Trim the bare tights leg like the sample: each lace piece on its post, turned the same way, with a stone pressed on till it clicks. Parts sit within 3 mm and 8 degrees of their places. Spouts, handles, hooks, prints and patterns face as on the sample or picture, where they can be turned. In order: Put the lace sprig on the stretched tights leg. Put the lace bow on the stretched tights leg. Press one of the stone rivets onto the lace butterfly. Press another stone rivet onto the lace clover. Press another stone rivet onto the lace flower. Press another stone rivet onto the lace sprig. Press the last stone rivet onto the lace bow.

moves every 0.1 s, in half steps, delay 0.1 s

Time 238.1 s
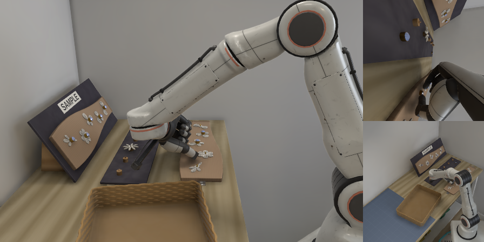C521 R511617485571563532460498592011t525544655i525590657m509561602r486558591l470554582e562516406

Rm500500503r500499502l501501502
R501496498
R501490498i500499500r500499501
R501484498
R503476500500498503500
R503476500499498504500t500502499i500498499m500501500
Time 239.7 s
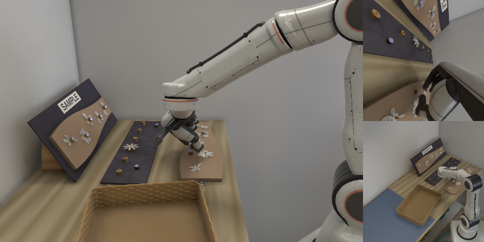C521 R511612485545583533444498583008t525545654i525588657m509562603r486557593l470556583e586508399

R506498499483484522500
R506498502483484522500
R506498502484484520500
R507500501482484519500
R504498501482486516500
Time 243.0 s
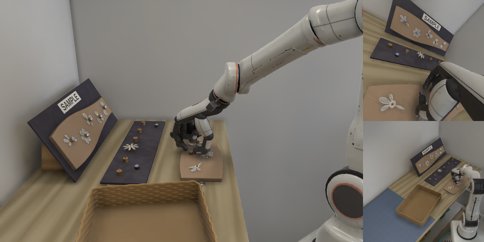C521 R510618486498600501418498557008t525545655i525588657m509561605r486557594l470556584e595507396

hold
Rt500503500i501497500
Rt500505500i501495500
Ri501495500
Rt500503500i500495500
Rt500503500i500495500
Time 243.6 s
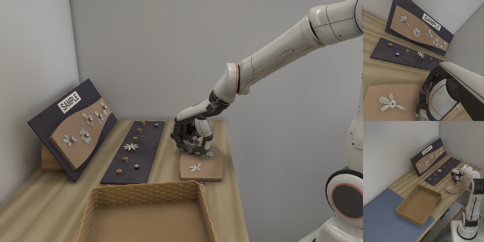C521 R510618486498600501418498557002t525550655i526584657m509561605r486557594l470556584e595507396

Ri500495500
Rt500503500i501494500
Rt500500499i500498499
Rt500503497i501496497m500500497r500500498l500500498
Rt501506496i501495496m500499495r500500496l501500496
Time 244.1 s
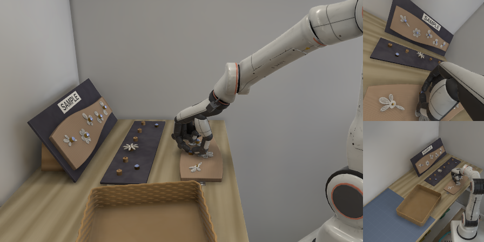C521 R510618486498600501418498557000t524551656i526579658m509561605r486557594l470556584e595507396

Rr500500496
Rt501507497i501494497m500500495r500500496l501501496
Rm500500495r500500496l501501496
Rr500501496
Rm500500496r500501496l500501497
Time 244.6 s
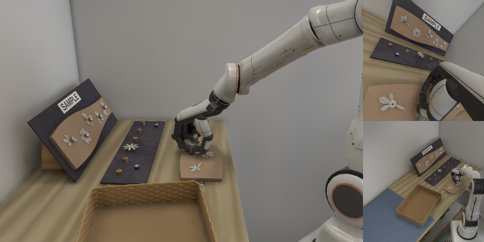C521 R510618486498600501418498557000t524551655i526579657m509561598r486557588l470557578e595507396

Rm500500496r500501496l500501497
R501494498
R506486499500498500500m500501496r499501497l500501497
R518480499500494500500
R532478495500492500500t501506498i501495498m500502498r499502498
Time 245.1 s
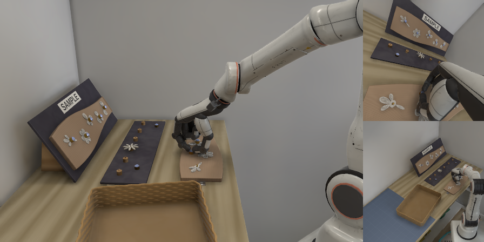C521 R511617486498600501417498556000t524551655i526579657m509561592r486558582l470558574e596507395

R542482495500492500500t501504499i500497499m500502499
R542488495500492500500m500501501r500502500l500500501
R534496496498492499500t501504498m500500502r500501501
R521500496498494499500t501505498i501496498
R510500497i501495497m500500499r500501499l501500500
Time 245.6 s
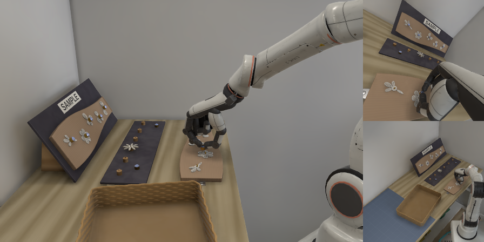C521 R520613485497600502414497550000t525551655i526579657m509563591r486560581l469559573e599508390

Rm500501498l501500499
Rr500501498
Rt501506497l500501499
hold
R500502500
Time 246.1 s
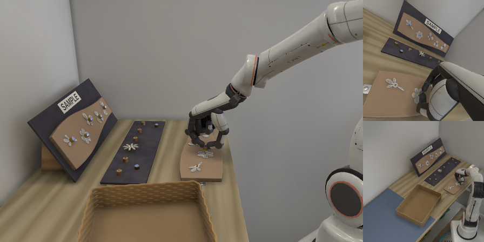C521 R521613485498600501413498549000t525551655i526579657m509564590r486561580l469559573e599508389

R500508500
R500512500
R500512500
R500510500
R498508499
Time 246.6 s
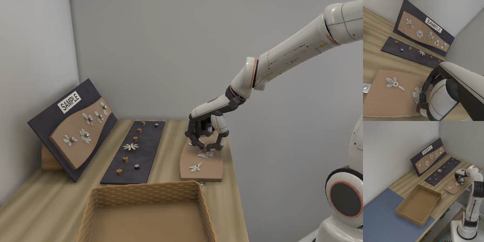C521 R521615485498600501413498549000t525551655i526579657m509564590r486561580l469560572e599507391

hold
R500502497
Rt501507497
hold
R500500500t501508496i501493497
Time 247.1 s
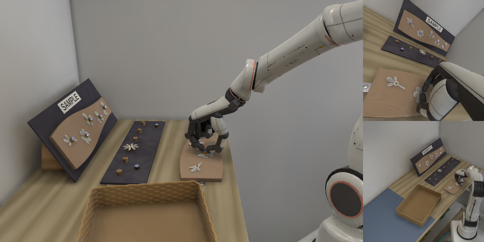C521 R521617485498600501413498549000t524551655i526579657m509564590r486561580l469560572e599507391

R500504500t502513493i502489494m500499501r500500501l501499501
R500508500t503517492i503485492m500500501
R501510498t503515493i503487493m499500500r499500500l501500500
R501516498t503517492i503486492m500501499r499500499
R498520499t503518491i503484491
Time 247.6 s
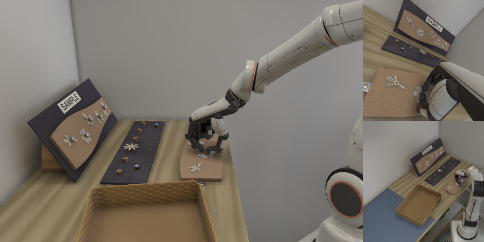C521 R521617485498600501413497549000t525551655i526579657m509564590r486561581l469559573e598507392

R498526499t501518492
R500530497i502484491
R498532496t501518492r500501499
R500532497
hold
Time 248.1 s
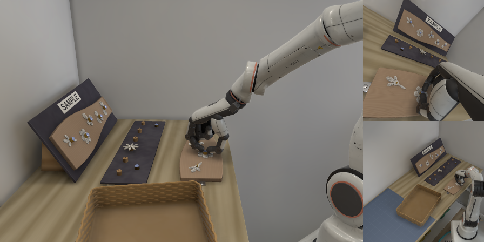C521 R521618485497600502413497549001t524550653i526579655m509564589r485561580l469559572e598507392

hold
R500524497
R500518497
R501510498
R501504498
R501498498
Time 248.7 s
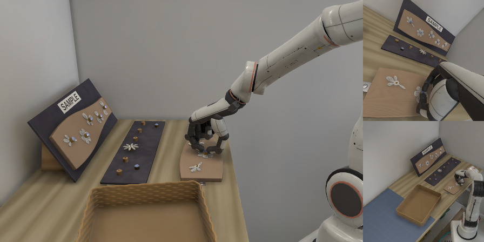C521 R521618485498600501413497549000t524550654i526579655m509564589r486561580l469559572e598508392

R501494498
hold
Rt502516492i503485491
Rt502517491i503483490
R500496500
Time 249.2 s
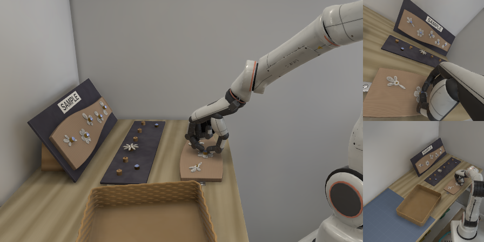C521 R521617485498600501413498549000t524551655i526579657m509564589r486561580l469559572e598508391

Rt501513494i501487493
R498498496t499505498i496495497l500501500
Rt499500500i496501500l500500501
Rt501499500i499502500l500499500
Rt501498499i499503499l501499500
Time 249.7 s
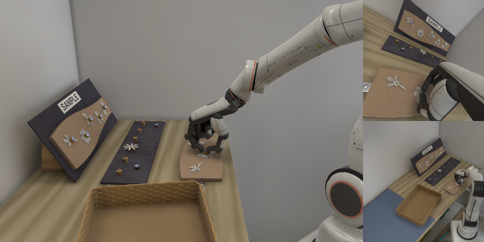C521 R521617485498600501413498549000t524551655i527579657m509564589r486561580l468560573e598507391

Rt500497500i499504500
Rt500495500i499504500
Rt500498500m500498507r500498506l500500504
Rt501500500m500497510r500498505l500498504
Rt501500500i499502500m500498511r500497509l501497508
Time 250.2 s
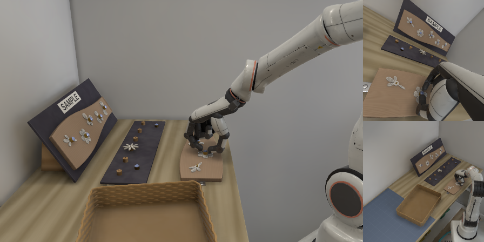C521 R521617485498600501413498549006t524547655i526584657m509563593r486560583l468559575e598507391

R498492499t500498500i499504500m499500508r500500505l501499504
R497482498m499500503r500501505l501500502
R483470492500496500500m500500503r500500503l501500502
R465466486500492500500m500500503r500500503l500500502
R442470477500486500500r500499502l500500502
